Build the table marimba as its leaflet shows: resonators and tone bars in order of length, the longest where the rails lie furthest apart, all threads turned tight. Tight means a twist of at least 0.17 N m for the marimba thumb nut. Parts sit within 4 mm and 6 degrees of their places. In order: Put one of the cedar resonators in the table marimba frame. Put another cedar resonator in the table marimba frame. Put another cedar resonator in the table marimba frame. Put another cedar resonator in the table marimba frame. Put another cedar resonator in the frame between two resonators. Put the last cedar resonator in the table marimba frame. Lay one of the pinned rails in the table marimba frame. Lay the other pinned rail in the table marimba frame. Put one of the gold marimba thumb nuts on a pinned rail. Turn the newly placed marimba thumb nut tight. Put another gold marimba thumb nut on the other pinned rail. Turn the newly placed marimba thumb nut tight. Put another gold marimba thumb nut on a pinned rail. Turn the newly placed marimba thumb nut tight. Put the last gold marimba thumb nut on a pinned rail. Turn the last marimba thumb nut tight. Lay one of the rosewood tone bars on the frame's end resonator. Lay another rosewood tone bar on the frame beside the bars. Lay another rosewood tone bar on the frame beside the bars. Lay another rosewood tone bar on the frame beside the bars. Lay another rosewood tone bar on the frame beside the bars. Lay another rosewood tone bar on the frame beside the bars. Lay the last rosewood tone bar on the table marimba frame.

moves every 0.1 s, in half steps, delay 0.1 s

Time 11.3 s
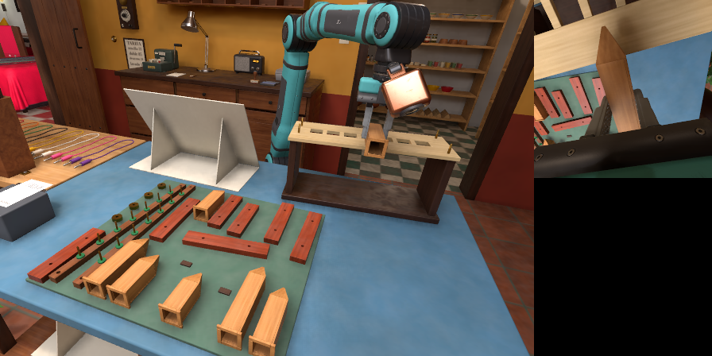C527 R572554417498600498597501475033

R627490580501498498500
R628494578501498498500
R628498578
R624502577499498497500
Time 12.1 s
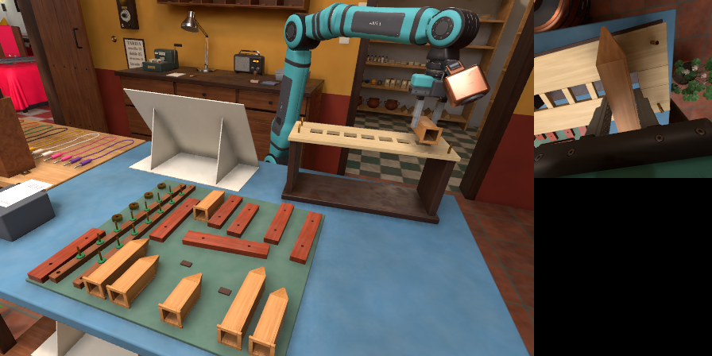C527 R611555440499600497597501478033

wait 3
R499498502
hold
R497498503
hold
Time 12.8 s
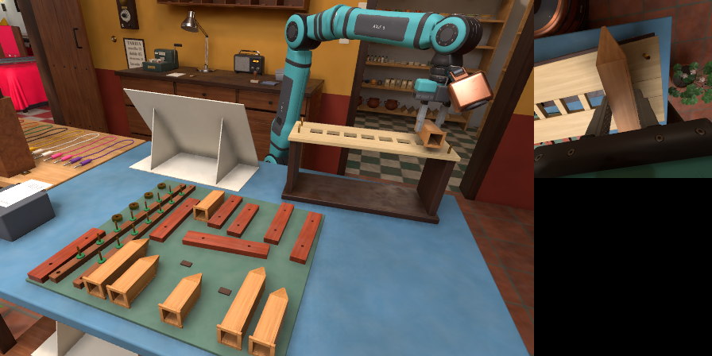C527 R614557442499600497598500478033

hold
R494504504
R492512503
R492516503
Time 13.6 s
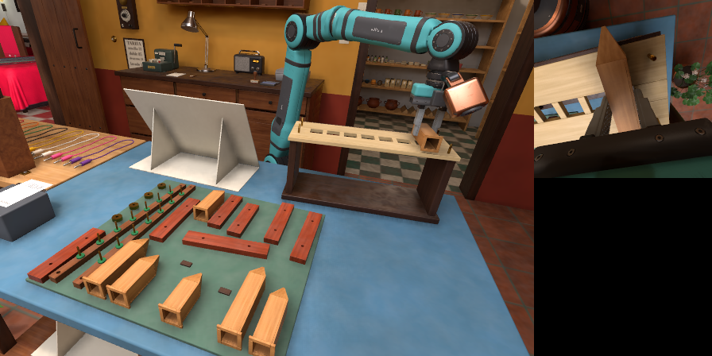C527 R613560442499600497598500478033

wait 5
R497496503
hold
hold
R497496503500500500518
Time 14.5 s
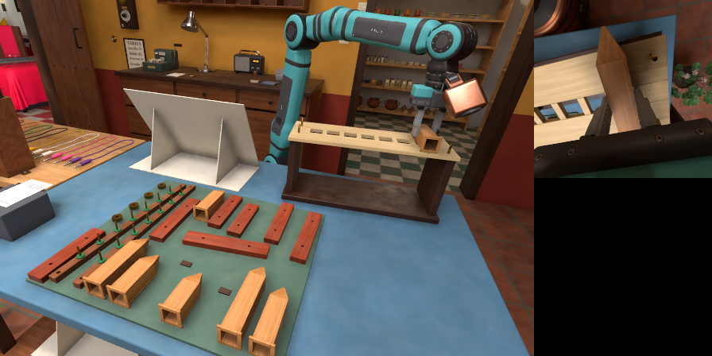C527 R613561442499600497598500478033

hold
hold
hold
R497498492
R493496474505500498500
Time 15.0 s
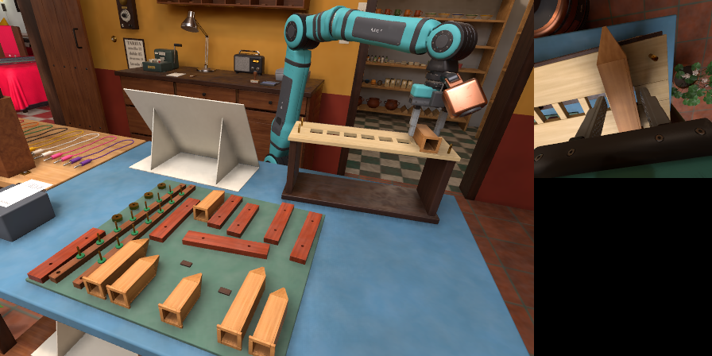C527 R613560442499600498598500478051

R489496457510500497500
R487494445512500496500
R485494445512500496500
R485494445512500498500
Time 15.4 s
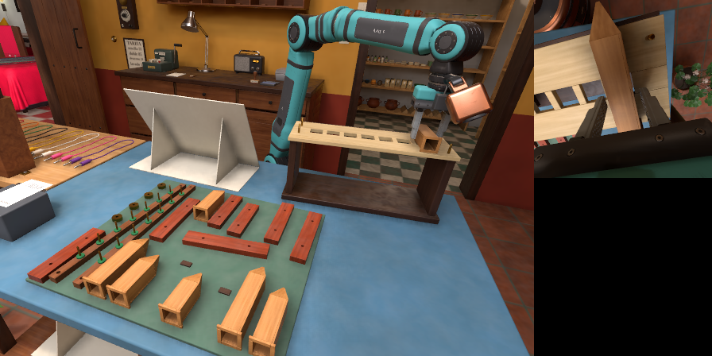C527 R612560435500600503598500478051

R485494445512500498500
R485494445512500498500
R486494449510500497500
R488494459508500497500
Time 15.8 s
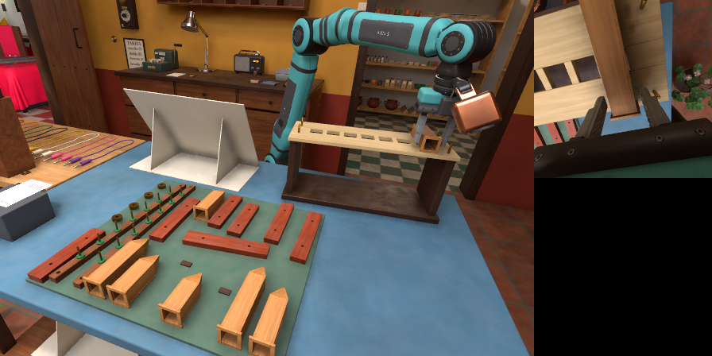C527 R609560426502600509598500478051

R491496473505500498500
hold
hold
hold
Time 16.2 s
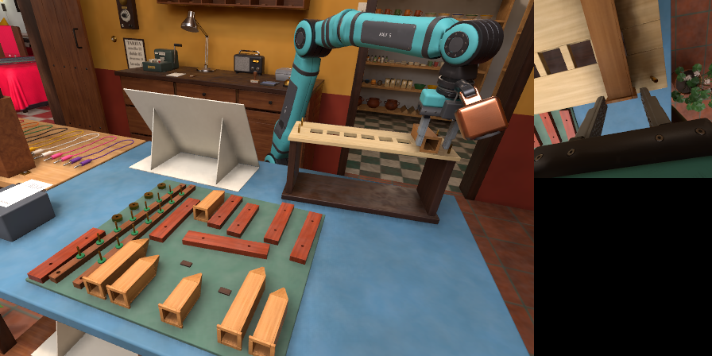C527 R608559421503599512598500478051

R497498501500500500494
hold
R497498501500500500494
hold
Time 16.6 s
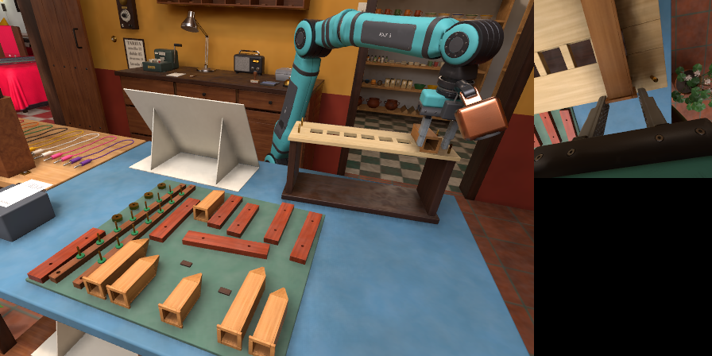C527 R608559421503599512598500478042

R497496501500500500494
hold
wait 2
R499470504
R499440504
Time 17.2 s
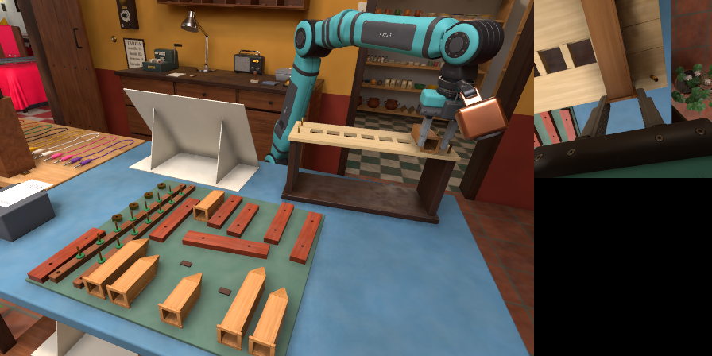C527 R608559421503599512598500478041

R499400504497502503500
R498376506493504506500
R497368507484508513500
R497376514476510518500
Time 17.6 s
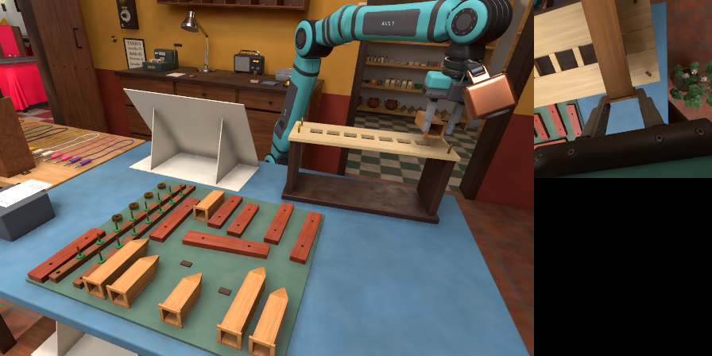C527 R608547421501599511597501477041

R498400516467514524500
R497428518463514524500
R497454518460514525500
R495470517458512524500
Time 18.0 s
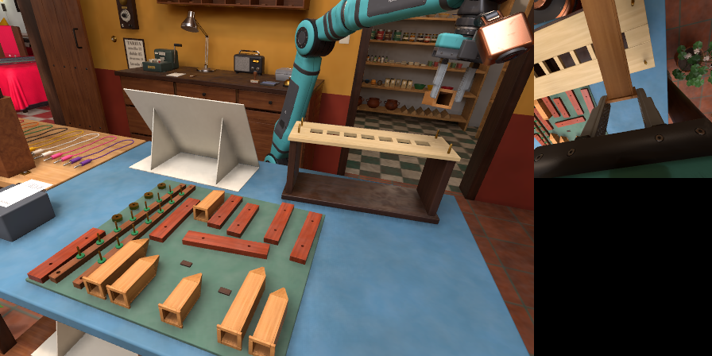C527 R608530423490599495595508470041

R495480517458510524500
R497484518456510524500
R497484518455506521500
R497482518453504520500
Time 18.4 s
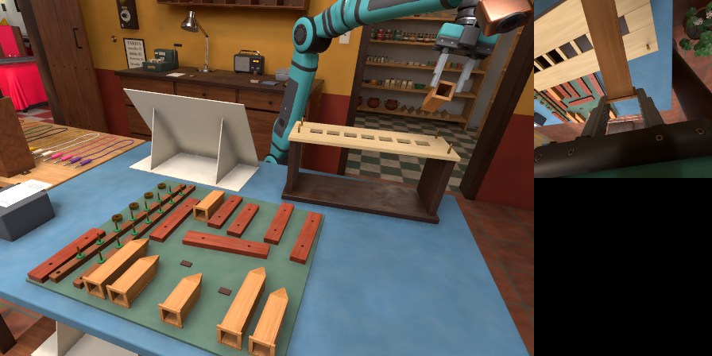C527 R608526426476593474591513461041

R497480518454502518500
R499480519455500517500
R501478520453498516500
R501478520453494516500
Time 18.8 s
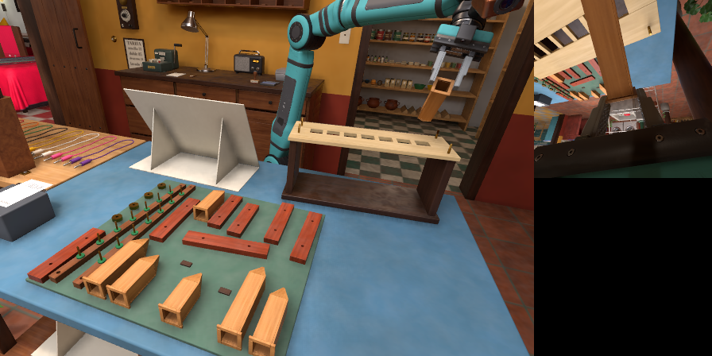C527 R608524428465580452589512456041

R503476520452490513500
R505476521453488511500
R506474522453486510500
R509474525455484510500
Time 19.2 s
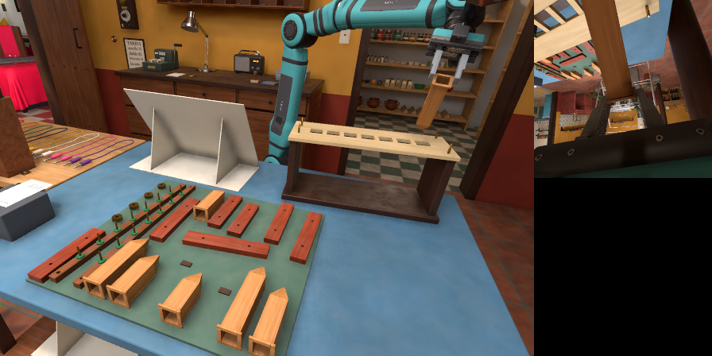C527 R608520431462562431590508457041

R509474525455482510500
R511474526456480508500
R511478526456478508500
R511484526458476507500
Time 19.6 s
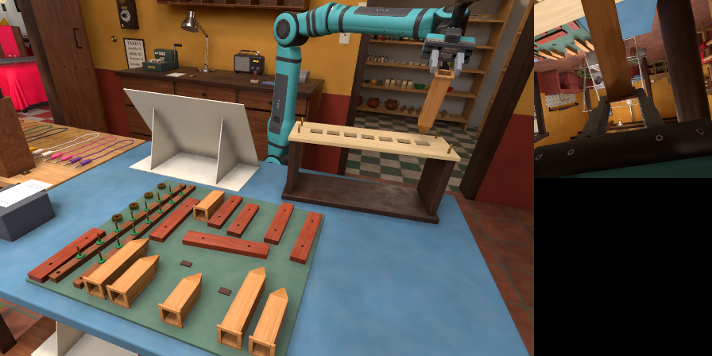C527 R610517435466539415593503464041

R508502523465478506500
R507516520473480504500
R503520514
hold
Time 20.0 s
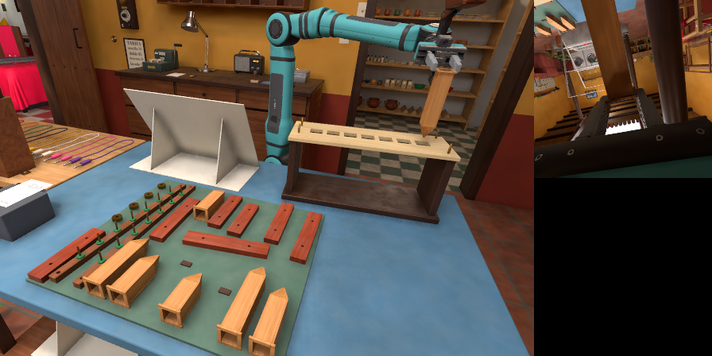C527 R612516438476519405597500475041

hold
hold
hold
R497520501
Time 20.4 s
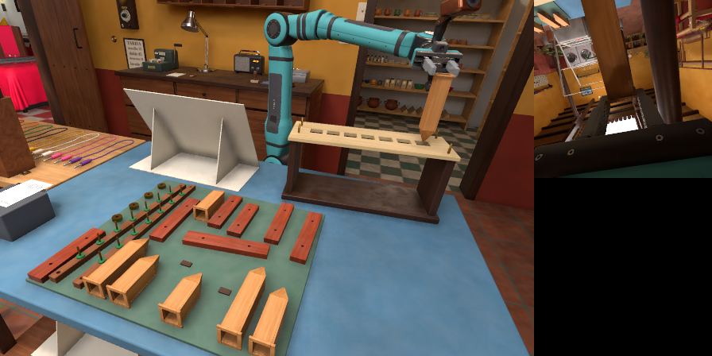C527 R612518439478516404598500478041

R497544501
R497568501
R499576502
R499588502500500500500
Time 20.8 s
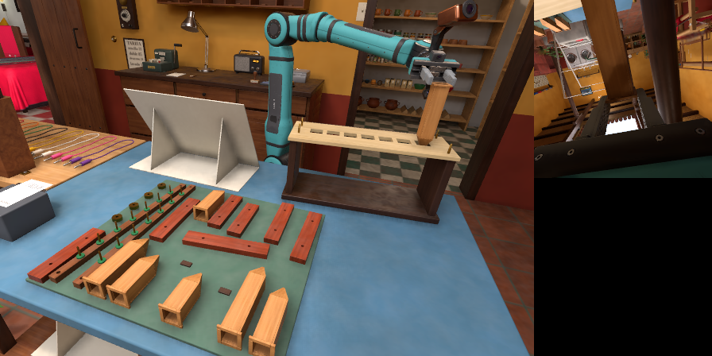C527 R612525439478516404598500478041

R499594502
R497602501
R497604503
R497606503
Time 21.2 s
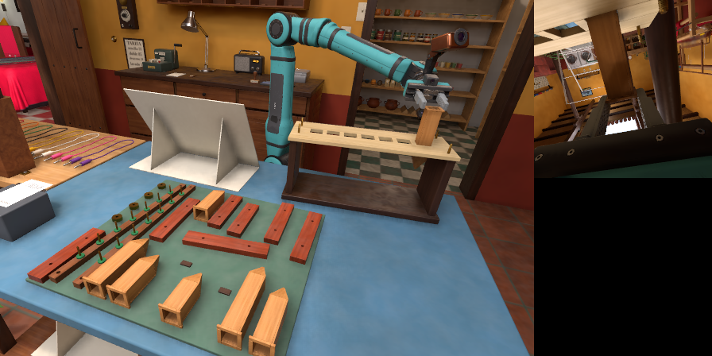C527 R612541439478516404598500478041

R497602503
R497588501
R497568501
R497540501
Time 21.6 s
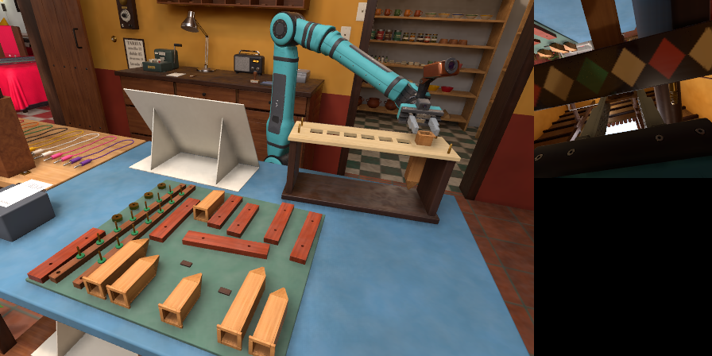C527 R612557439478516404598500478041

R497518501
hold
hold
R497498501
hold
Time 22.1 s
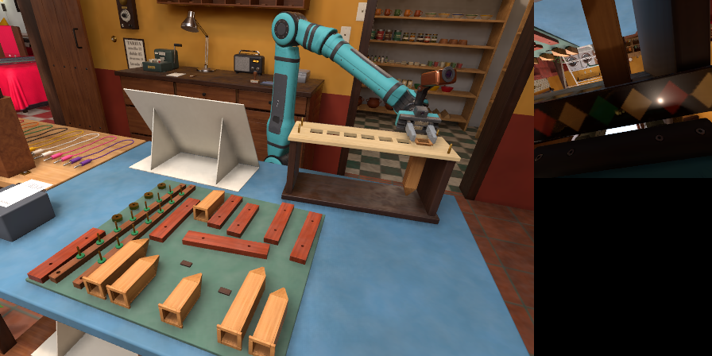C527 R612561439478516404598500478041

R497498501498500499510
R497498501498500499507
hold
R499496502500500500500
R497482503
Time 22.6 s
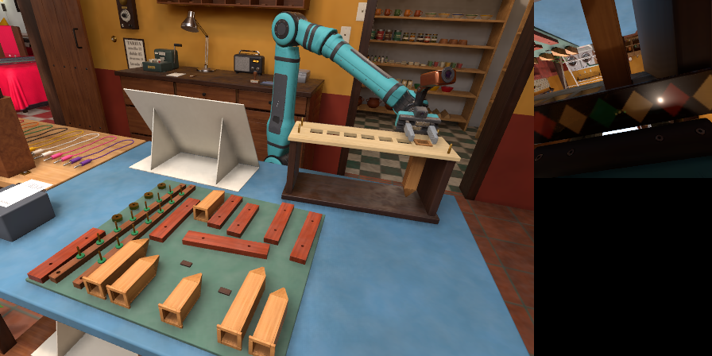C527 R612561439478515404598500478048

R494456500502502501500
R477428493504506501500
R451408483509512504500
R419412470515518506494
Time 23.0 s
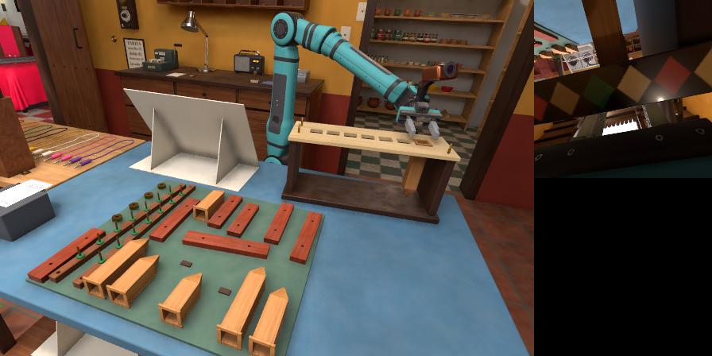C527 R611556438477516404597501477048

R391434459520522508500
R373462450525526508495
R365482445529528509500
R361496443531530508500
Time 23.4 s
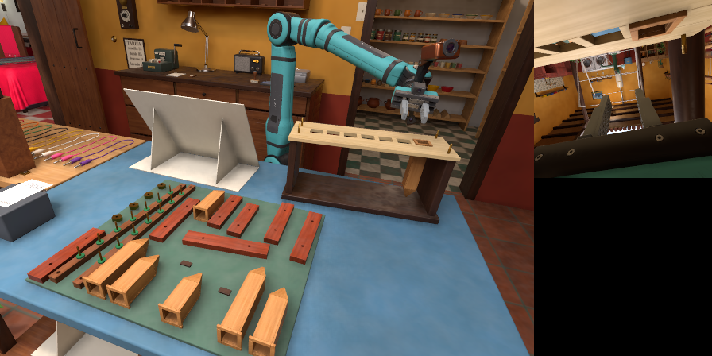C527 R597545432466525409594507467037

R361506443532530506500
R363512444533528504500
R362516446533526502500
R362520446535524503500
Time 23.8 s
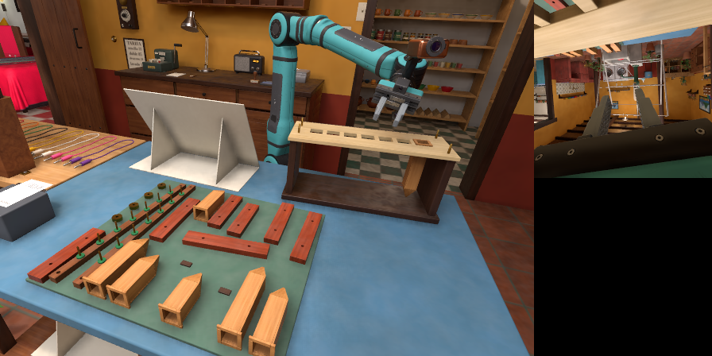C527 R575546423452539421587518455037

R363526448536524501500
R363530448537522499500
R365532449536520495500
R366536452535518492500
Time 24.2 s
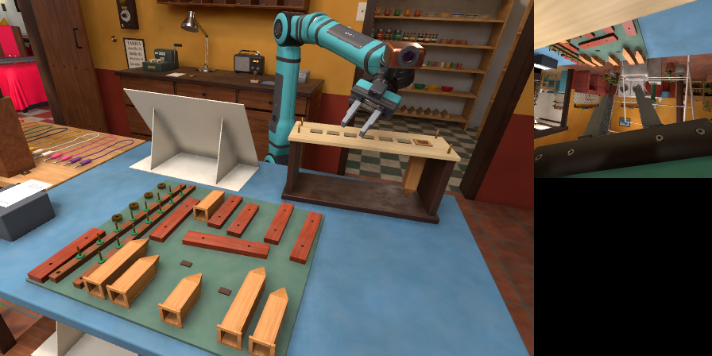C527 R553549414442553438581528448037

R366538453535516492500
R368542452534514490500
R370544453533512487500
R373544452531510486500
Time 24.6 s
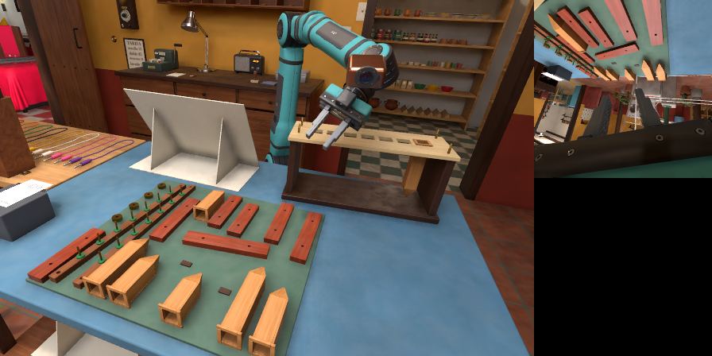C527 R531556406440566455578535448037

R373546452530510484500
R375548451528508483500
R375550451527506481500
R378550450525502480500
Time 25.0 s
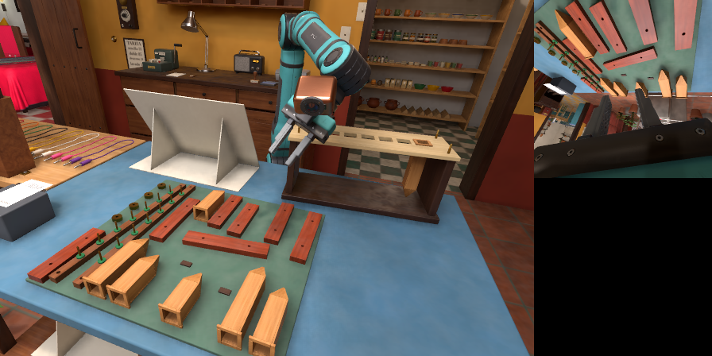C527 R511564398445578471578537450037

R380550450523500479500
R381550449520500478500
R381550447518498477500
R381550447514498475500
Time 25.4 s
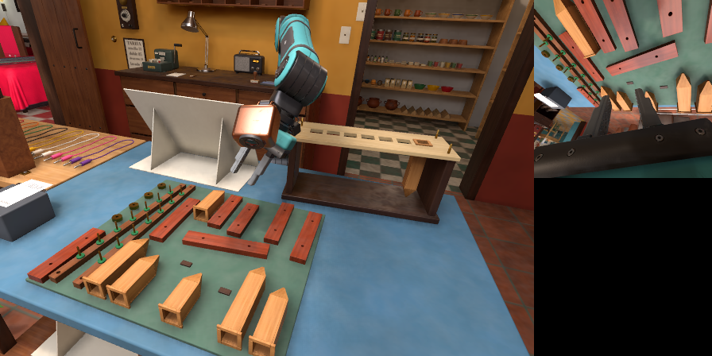C527 R491572389454587484582534454037

R381548447512496475500
R381548447510494474500
R382548445507492472500
R383548443504490474500
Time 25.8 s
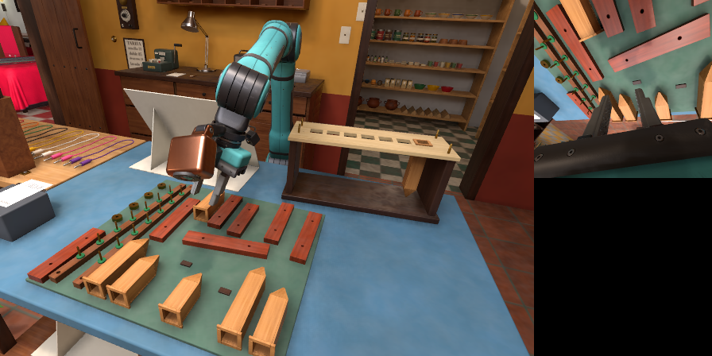C527 R472581380468594490587525458037

R385548444502490473500
R385550444500488474500
R386554444497488475500
R398558449494488478500
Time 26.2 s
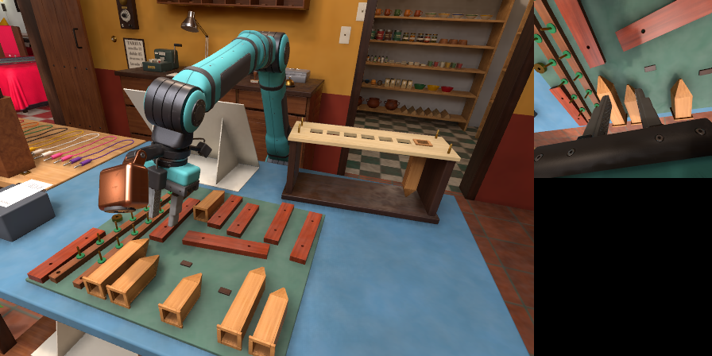C527 R453589371484598491592512463037

R419560460493490484500
R448550475495494490500
R474530490
hold
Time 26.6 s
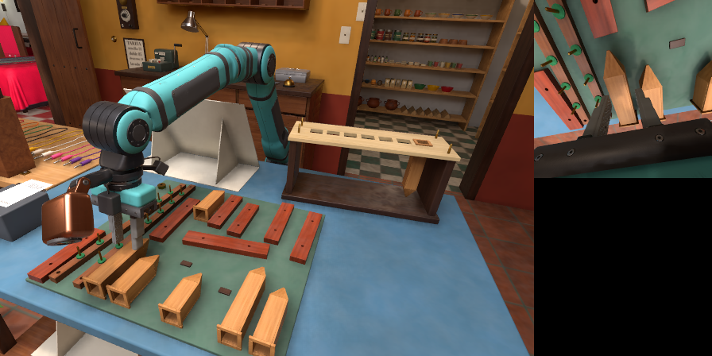C527 R438599364495599488595501469037

R500500500
hold
hold
hold
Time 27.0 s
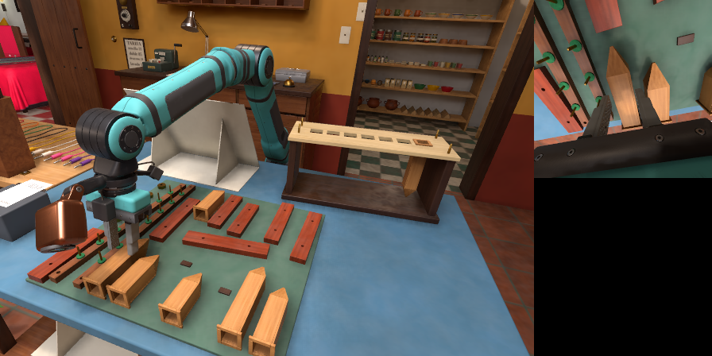C527 R437601363496599487595500469037

hold
R506496502
hold
hold
hold
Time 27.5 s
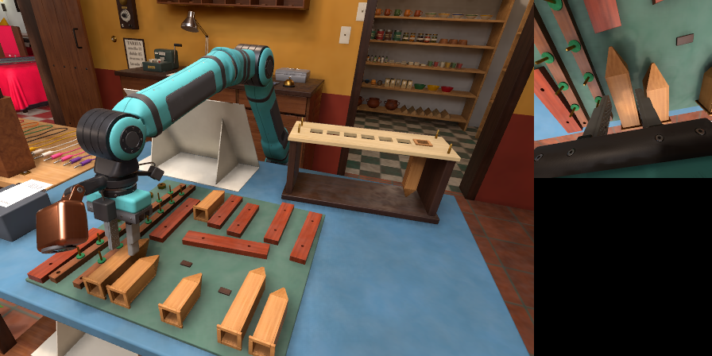C527 R437601363496599487595500469037

hold
R502506501
R499518502
R499530502
R499534502
R501530503
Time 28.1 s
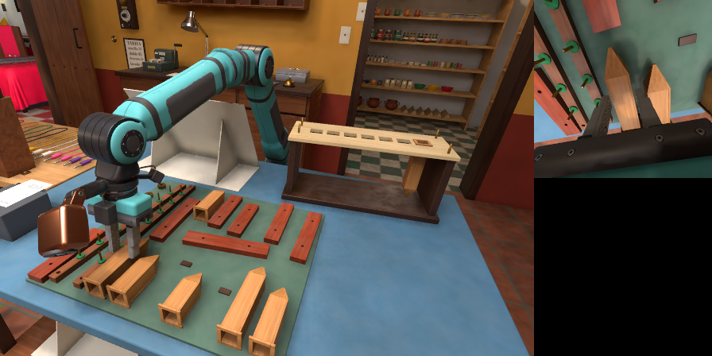C527 R437603363496599487595500469037

R502520501
R502512501
hold
hold
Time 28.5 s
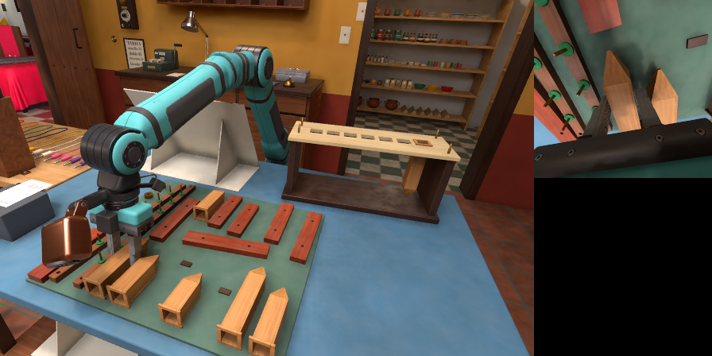C527 R437608363496599487595500469037

hold
R501496503498500499494
hold
R501496503500500500494
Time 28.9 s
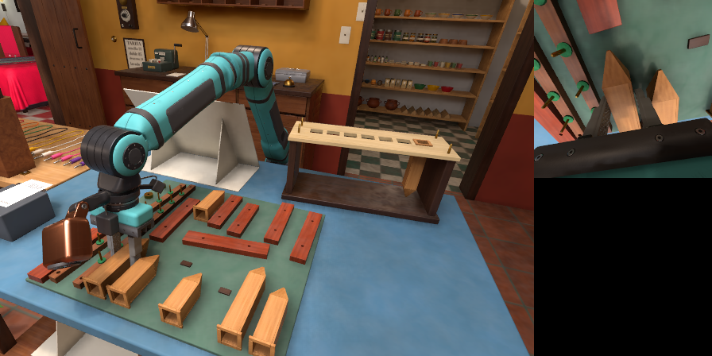C527 R437608363496599487595500469033

hold
hold
hold
R501470503
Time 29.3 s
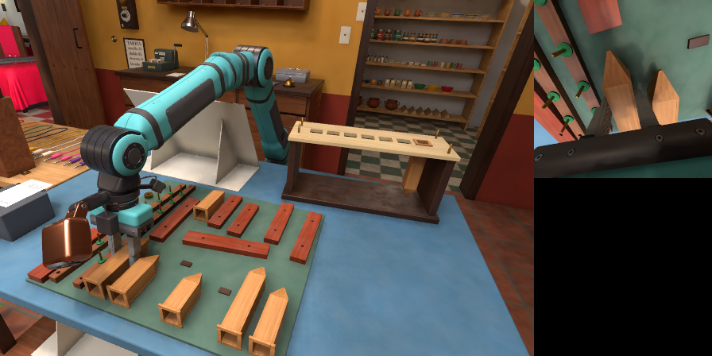C527 R437608363496599487595500469033

R505440504
R515406510
R531388519
R558392534500498500500
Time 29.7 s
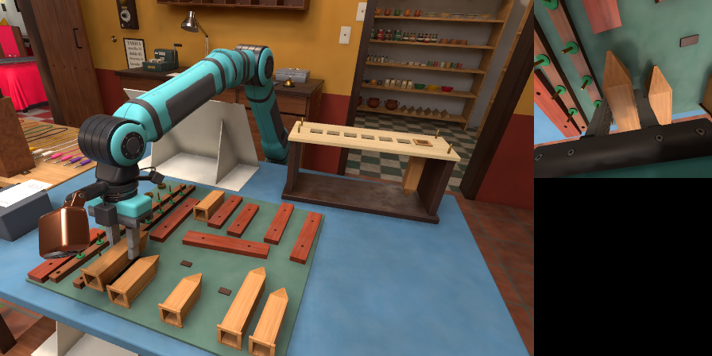C527 R437601363496599487595500469033

R582404548
R601422559
R610432565500498500500
R615438567
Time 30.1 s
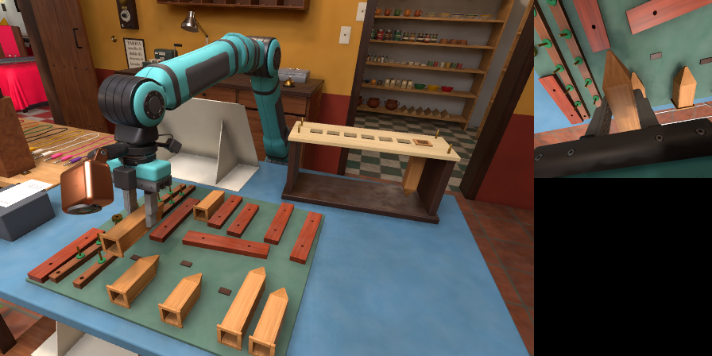C527 R448586370496599487595500470033

R615440567500498500500
R618442566500498500500
R618444566500498500500
R621446565
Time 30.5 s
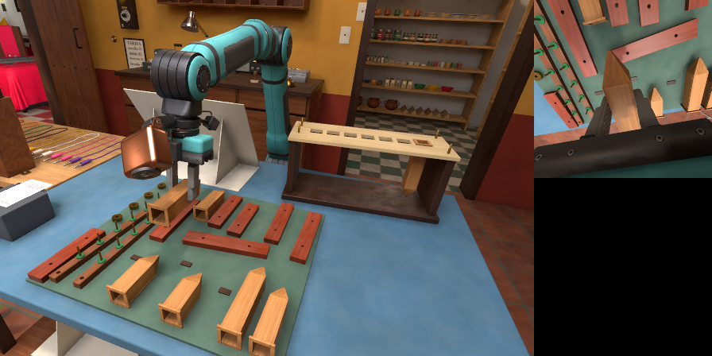C527 R467576380495599487596501471033

R621448565500498500500
R621452565
R620454567500496500500
R622456567
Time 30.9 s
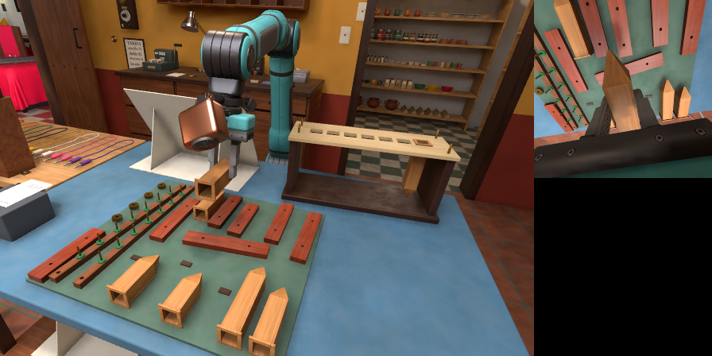C527 R486568390495599487596501472033

R622458567
R624460568
R623464570499498497500
R622466572
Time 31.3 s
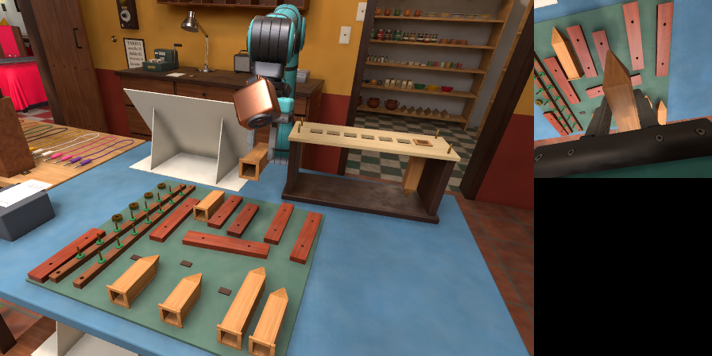C527 R506562400495599487596501473033

R621468574
R621472574500498500500
R621474574500498500500
R621478576500496500500
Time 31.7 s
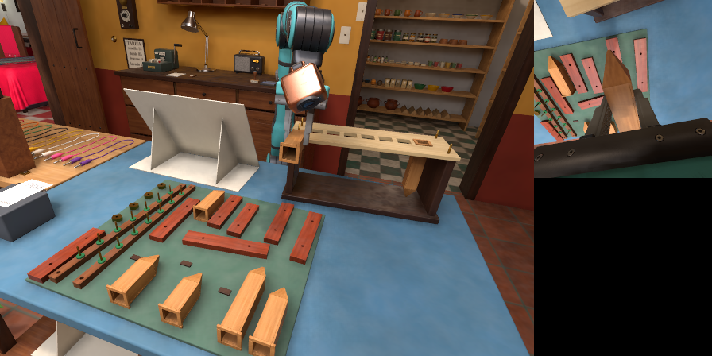C527 R526557412495599486597501474033

R620480577
R620482577498498499500
R620486577498498499500
R621488576
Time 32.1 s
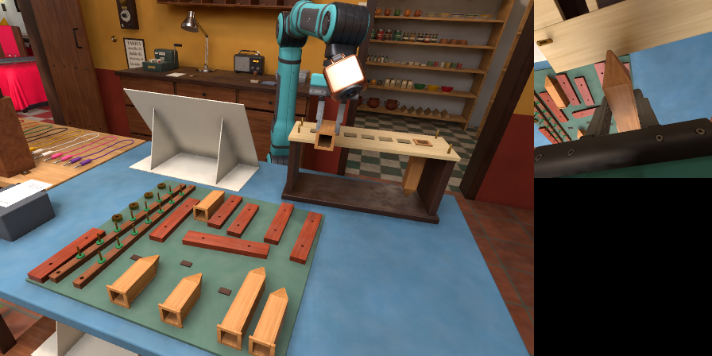C527 R546554424495599485597501475033

R621490576499498497500
R623492574499498497500
R623494574
R624498573
